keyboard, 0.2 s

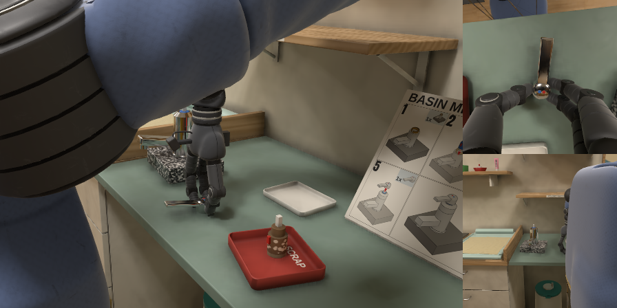R -43 417 862, 0 100 0, -43 0 90, 25, tips 0 -24 176, 15 25 178, -15 22 177. Camera 439, 1 34 94, 100 -3 0

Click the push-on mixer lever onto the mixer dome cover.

> r11 x15
